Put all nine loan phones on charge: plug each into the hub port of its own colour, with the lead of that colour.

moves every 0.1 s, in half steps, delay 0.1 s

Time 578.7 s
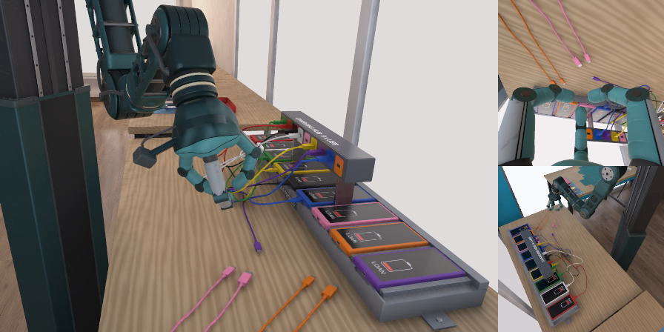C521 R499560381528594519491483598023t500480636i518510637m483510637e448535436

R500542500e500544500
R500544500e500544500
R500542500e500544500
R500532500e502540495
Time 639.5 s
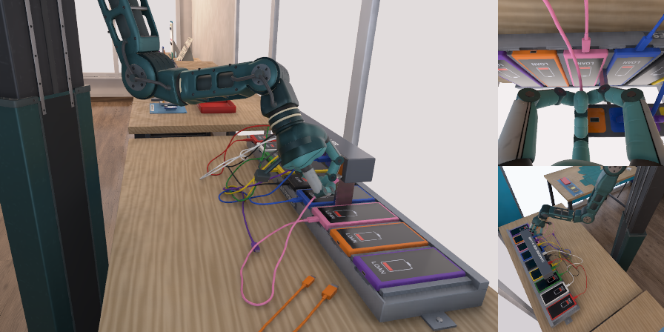C521 R549569420567573516516465592013t500487635i514508636m514492625e452526454

Rt501523477i472478461m491506512
R499500498t501523476i472478460m491506511
Rt501523476i472478460m491506511
Rt501523477i472478461m491506512
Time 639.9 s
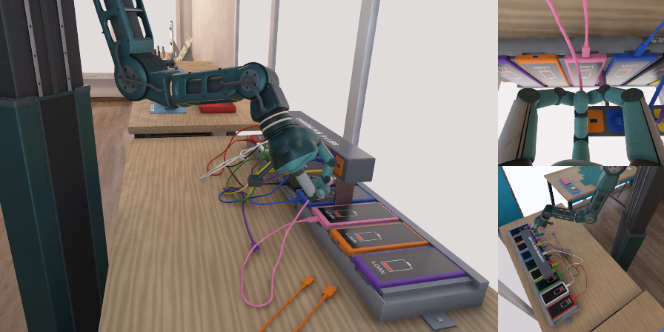C521 R547570419568571516515464592013t500487635i514508636m514492625e450526454

R501500502t501523477i472478461m491506512
Rt501523477i472478461m491506512
Rt501523476i472478460m491506511
Rt501523476i472478461m491506511
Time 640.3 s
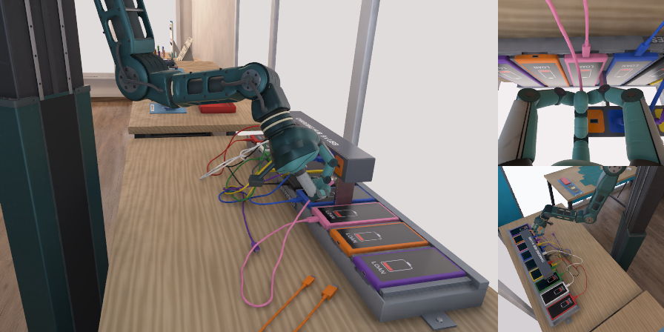C521 R547570419568571516516464592013t500487635i514508636m514492625e450526454

Rt501523476i472478461m491506511
Rt501522479i474478465m488508514
R498500501t501519482i477479470m484511516
Rt501516487i480481478m484510515
Rt501512491i484484484m485510513
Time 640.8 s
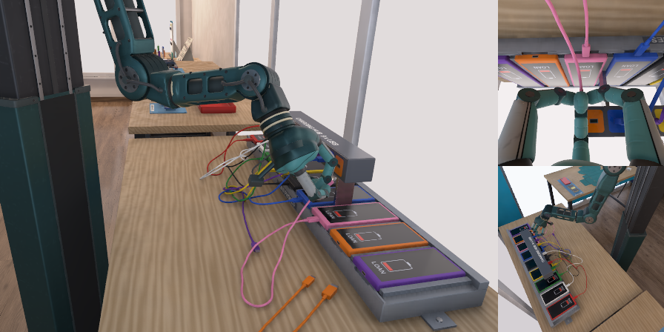C521 R547570419568571516516464592012t500487635i514508636m512493626e450526454

Rt501509494i488488489
Rt501508494i489489491m486509512
Rt500508494i490490491
Rt500508494i491491491m490506509
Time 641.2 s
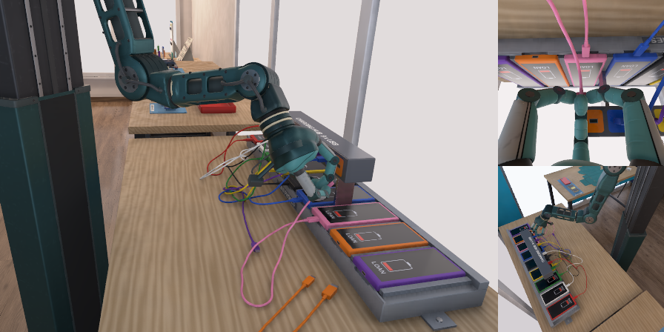C521 R547570419568571516516464592009t500485638i514508638m506497629e450526454

Ri491492492
Rt500508494i492492492
Ri492492492
Rt500507495i492493493m493504508
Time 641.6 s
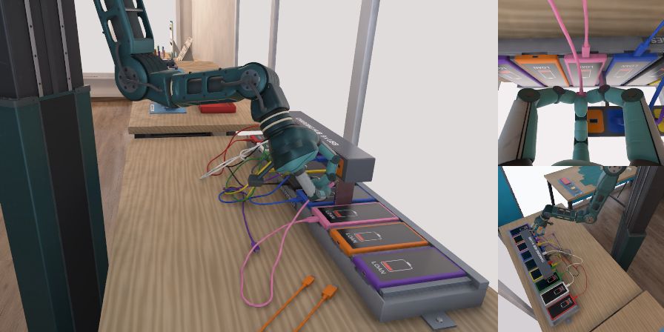C521 R547570419568571516516464592008t500485638i514508638m505497629e450526454

Rt500510493i489490490m494504508
Rt500514489i484487484m499501504
Rt500516487i482486482m501500503
Ri481486481
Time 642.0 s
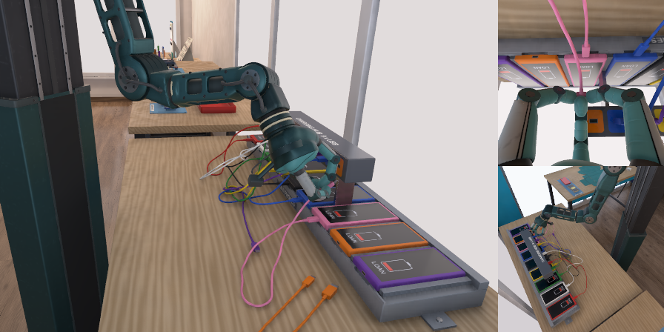C521 R547570419568571516516464592008t500486637i514508638m505497628e450526454

Ri482486482m500501505
Ri482486482m498502506
Ri482485481
Ri482485481m496503507
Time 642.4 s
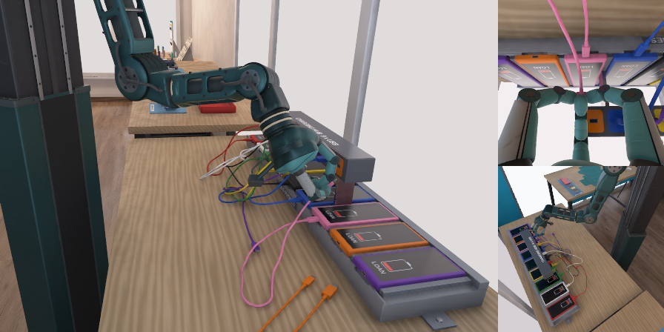C521 R547570419568571516516464592009t500486637i514508638m507496628e450526454

Rt501516487i482485481m496503508
Ri482485481m495503509
R495502493499498503500t501514488i484486483m494504509
R482506479498494507500t501513489i486487485m493504509
R466510463496490512500t501512490i487488486
R451514445493484517500t500511491i488488488m492505509
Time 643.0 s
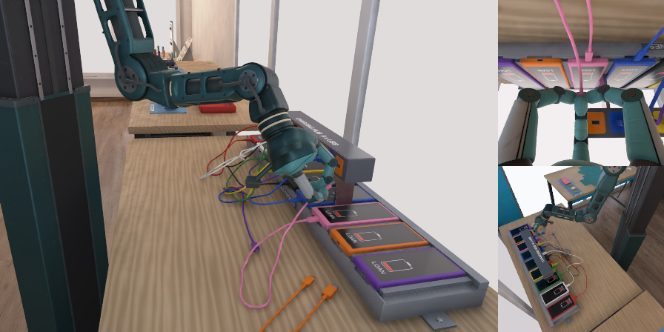C521 R543571415564575518514466593009t500486637i514508638m507496628e450526453

R444518437492480520500t500511492i488489489
R445524434492480520500t500510492i489489489
R449530439492482520500i489490490
R457536445491482518500t500510493i489490490
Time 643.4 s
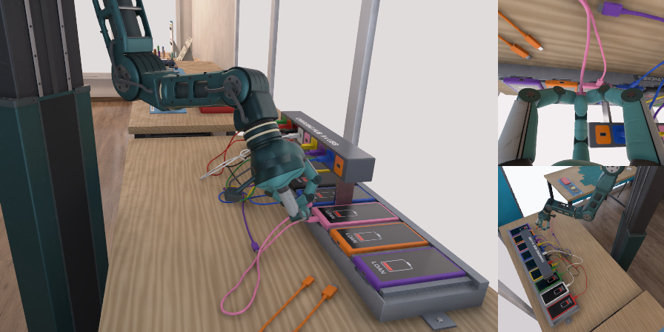C521 R531576402550584522505473596009t500485638i514508638m506496628e451525447

R466542451491482516500i489490490
R472546457493482515500t500509493i490490490
R474548462492484513500i490490490
R477548464491484512500i490491490
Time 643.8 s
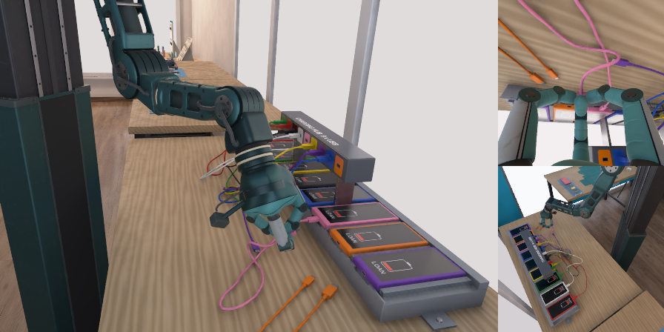C521 R525586393538590523494478597009t500485638i514508638m506497629e453523441

R480546467493486511500i490491491
R485542476494490508500i490491491
R490536484495494504500i490491491
R494528494496496501500i490491490
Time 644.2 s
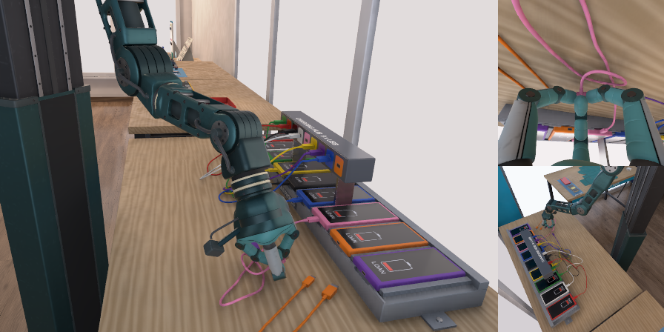C521 R521595388531592522488481597009t500485638i514508638m506497629e456520437

R499518498i490491490
R500508500i490491490
Rt500508495i489494493m498501503
hold
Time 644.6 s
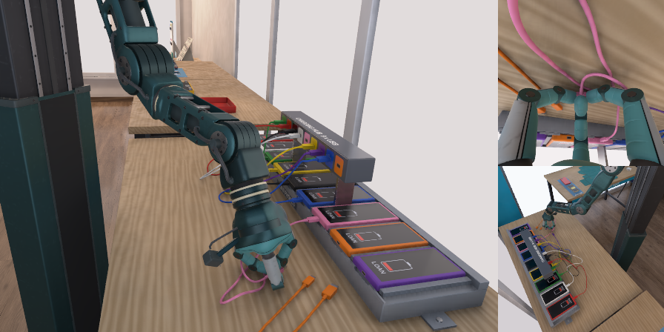C521 R521597387531593521487482597009t500485638i514508638m506497629e456520436

hold
R505496502501506502500
R510490503500514500500
R521490505500528500500
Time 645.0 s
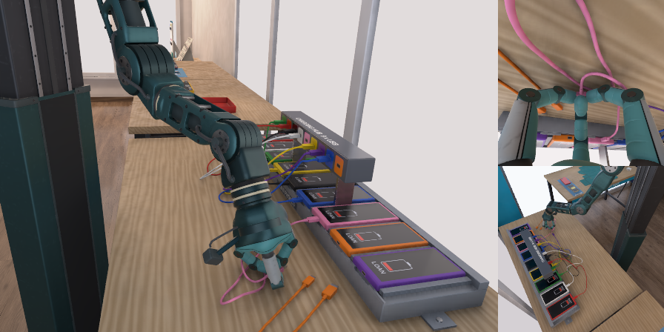C521 R522596387531593520492482598009t500485638i514508638m506497629e457520437

R524494509502538499500
R530498508500540500500
R528504507500538500500
R521508505500526500500
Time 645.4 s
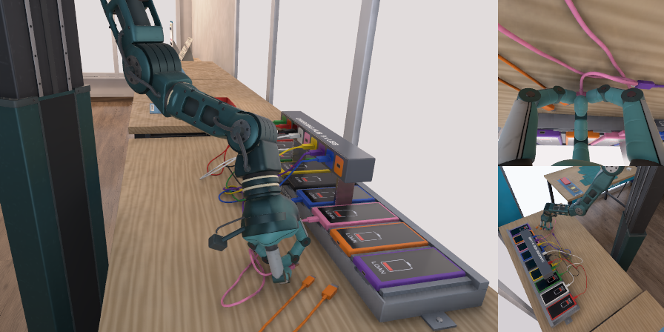C521 R527596389536593511518482597009t500485638i514508638m506497629e461519438

R511510502500516500500
R505508502
R500504500
hold
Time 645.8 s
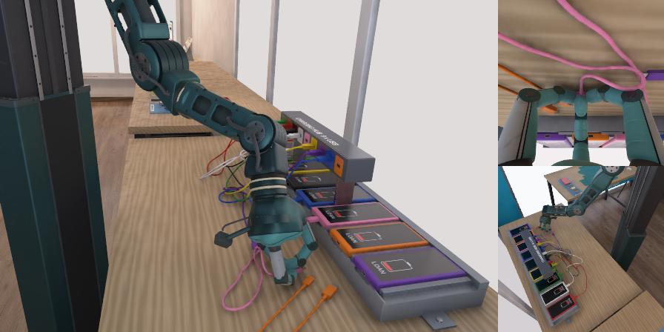C521 R529598389536593508525482595009t500485638i514508638m506497629e463518438

hold
hold
R500500500501500496500t500507495i491495494m496502504
R500500500502500493500t500501497i496498496m488507506
R500498500503500490500t500495499i502501498m479512508
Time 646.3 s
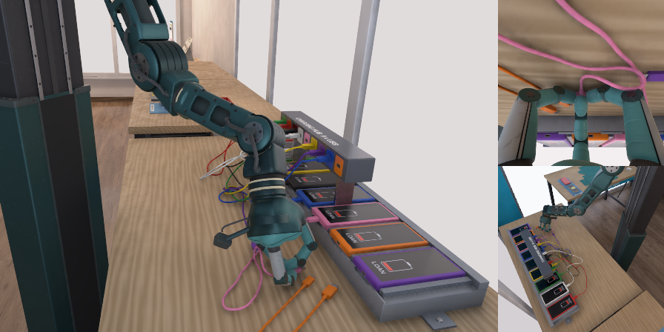C521 R529597389538592509524480595008t500485638i514508638m504498629e462519439

R503498501503500490500t500493499i505503498m477513507
Rt500494499i505503498m479512506
R500500500t500496499i505503499m489506502
Rt500499500m496502501
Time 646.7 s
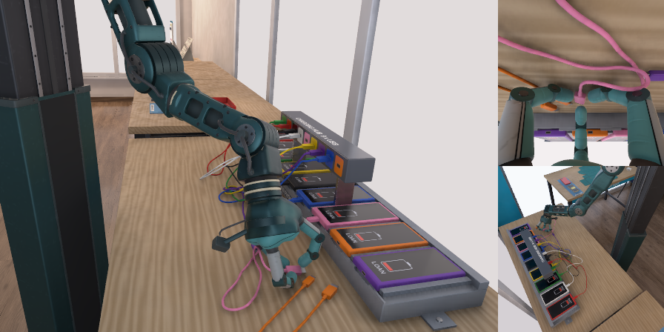C521 R529597389542590510524478595028t500477637i519511636m480511637e460519439

Ri502501500
Rt500501500m501499500
hold
Ri500500501
Ri499500501
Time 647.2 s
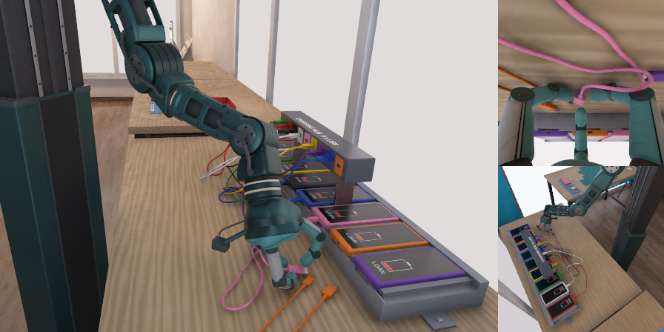C521 R529597389542590510524478595029t500478637i521512636m481511637e460519439

hold
R500502500499508503500i498499500
R500504500499514504500
R502504499498518505500
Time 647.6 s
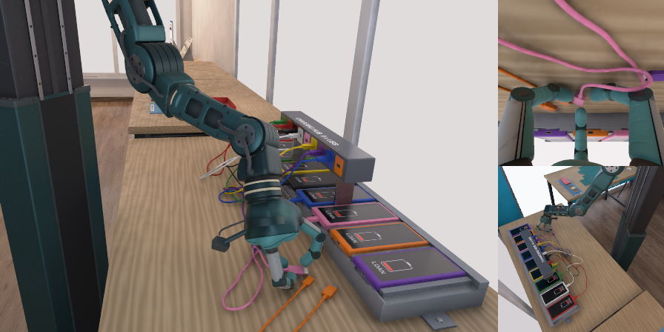C521 R529597389541591508527479594028t500478637i520511637m481511637e461519439

R502504499498518507500
R500504500499512504500
R500502500
hold
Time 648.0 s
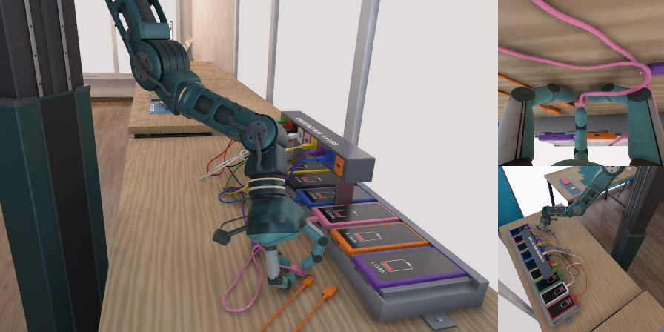C521 R529598389539592504537481591027t500478636i519511636m481511637e463518439

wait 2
Rt500504501i496498501m505497500
R501502502
Rt500504500i496498500
Rt500499500i495497500m500500499
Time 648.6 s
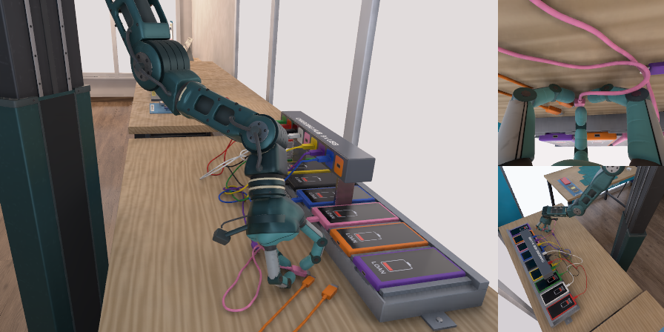C521 R529598389539592504537481591020t500482637i516509637m484509637e463518439

Ri495497500
R500502500i498499500
Rt500504498i496498496m506497497
Ri496498496m507496497
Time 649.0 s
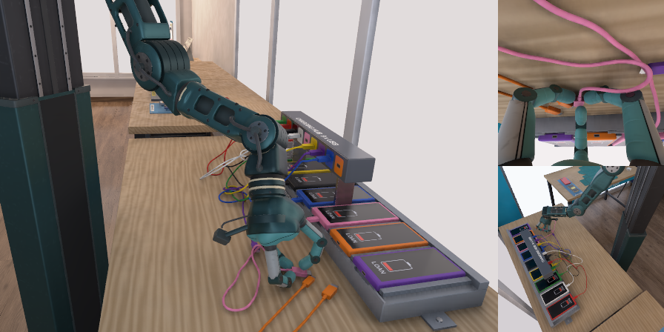C521 R529598389539592504537480591018t500481636i512507637m484509636e463518439

Ri497498497
hold
Rt500504498i496498497
Ri495497496m504498499
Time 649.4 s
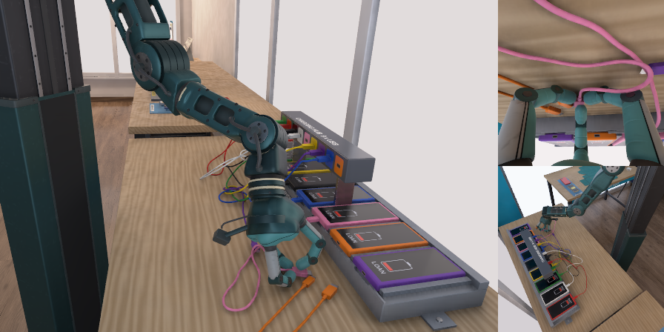C521 R529598389539592504537480591013t500483636i512507636m489506633e463518439

Rt500505498i494497496m505497499
Rt500506497i493496495m505497499
R500502500501500502500m505497499
R500502500500500506500t500507496i491495494m505497499
R501504502498500507500t500508496i490494493m505497499
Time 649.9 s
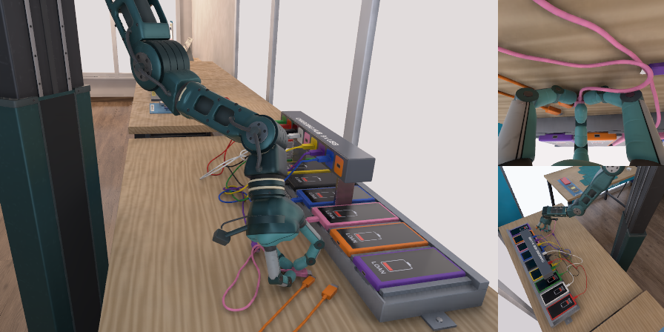C521 R529598389538592504537480591010t500484636i512507637m492505631e464517438

R501504502499500504500t500509495i489494492m505497499
Rt500509494i488493491m505497498
Rt500510494i487493490m505497499
R502504499t500510494i487493490m505497500
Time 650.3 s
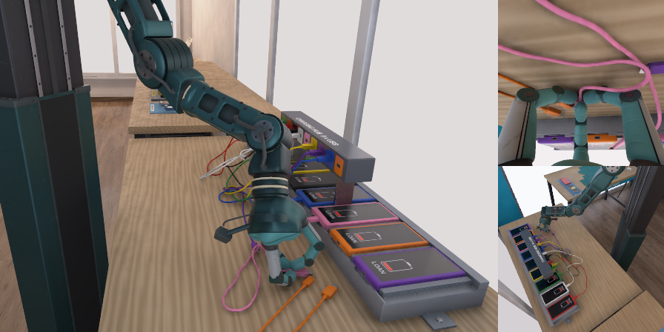C521 R529598389536593504538482591005t500485636i511506637m496503629e465517438

Rt500510493i487492489m505497499
Rt500510493i486492489m505497501
Rt500511493i485491488m504498501
hold
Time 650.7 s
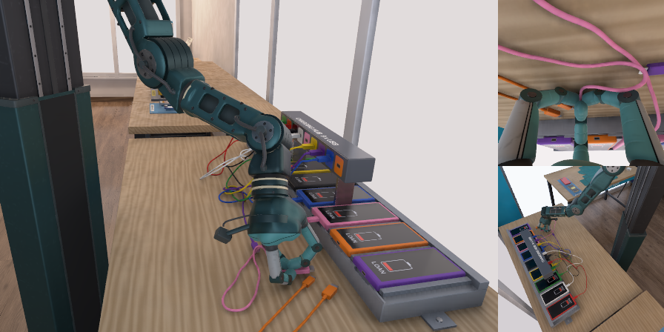C521 R529598389536593504538482591000t500489636i509505636m500500626e465517438

Rt500510493m503498502
Rt500510493i485491488
R502500499t500500501i500500501m494504510
R502496499m496503510
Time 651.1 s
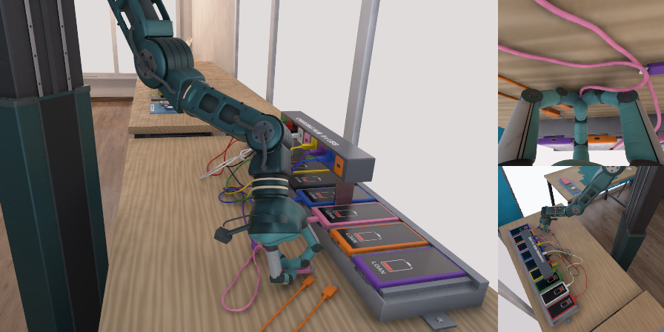C521 R529598389536593504538482591000t500489636i509505637m500500626e465517438

R500494500
R500490500i498499498m498501507
R500484500t500502498m499501506
R500480500m500500505
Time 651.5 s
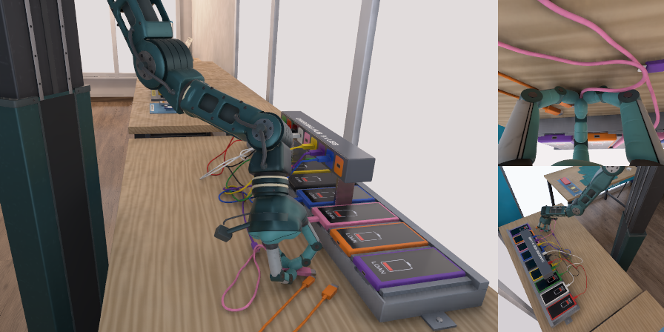C521 R529597389536593504538482591001t500487639i512507639m500500632e464518439

Rt500507495i492495494m500500501
Rt500512492i486492489m505497495
Rt500515489i482489484m509495490
R498500501499500498500
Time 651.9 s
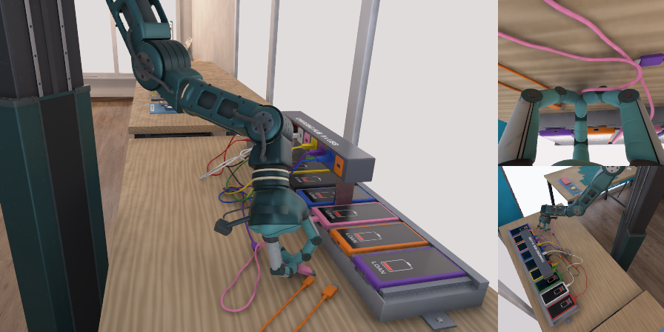C521 R529595389536593504538482591000t500488638i510506638m500500633e464518439

R492502501501500496500i483490486
R485502501501500491500
R482502502500500489500
R485502501501500491500
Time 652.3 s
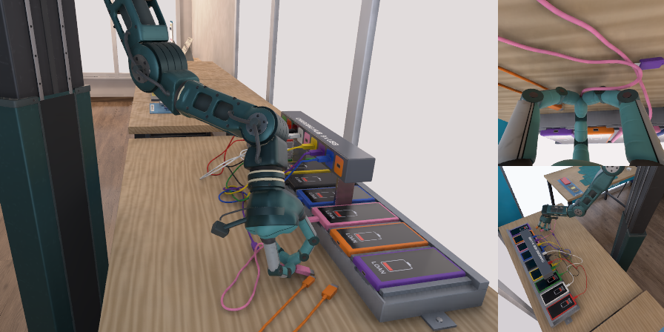C521 R527595389540592504537480591000t500489638i510506637m500500633e459521441

hold
R500500500
hold
hold
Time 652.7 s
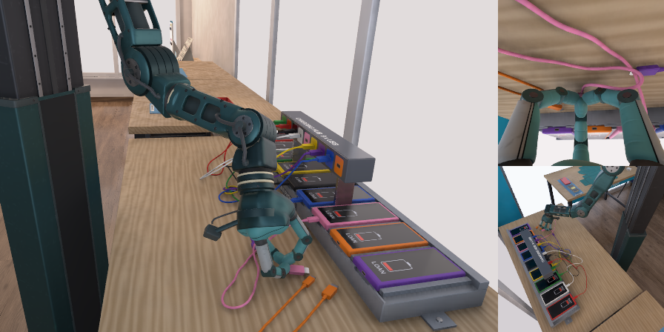C521 R526595389542590504536479591000t500489638i510506637m500500633e458521442

hold
R498500501
Rt500509492i488493490m504498495
Rt500498497i499500496m492505501
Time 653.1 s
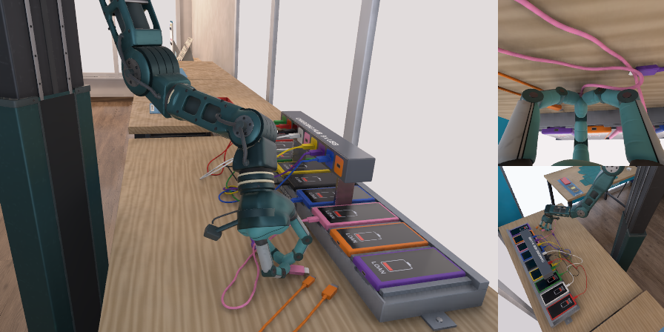C521 R526595389542591504536479591000t500489638i510506637m500500633e458521442

Rt500491499i508504499m482510504
Rt500490499i509505499m482511504
Rt500492501i508505501
hold
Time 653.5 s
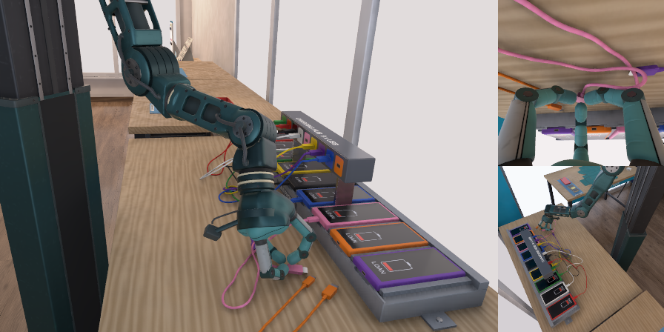C521 R526595389542591504537479591021t500480636i516509636m485509636e458521442

hold
hold
hold
hold
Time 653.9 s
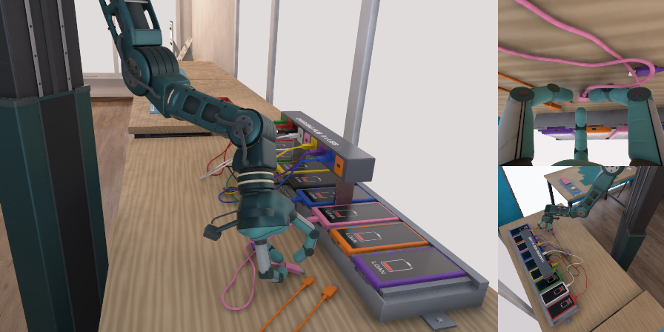C521 R526595389542591504537479591027t500478637i519511636m481511636e458521442

R503500501501510508500
R507500502501520516500
R513502502502524523500
R513506502502522525500
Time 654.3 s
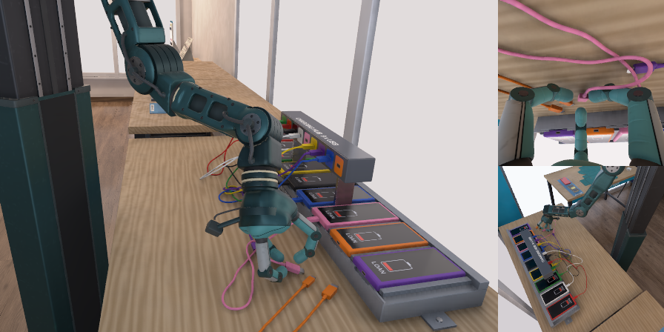C521 R527595390536593502546481587027t500478637i519511636m481511636e464518440

R513506502502514523500
R511508502501504521500
R507506502501500515500
R503504501501500508500
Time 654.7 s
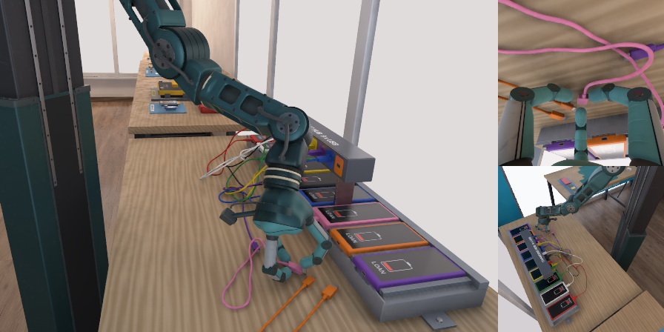C521 R529597390521598500555488582027t500478637i519511636m481511636e477508435

hold
hold
hold
R502500499499504498500
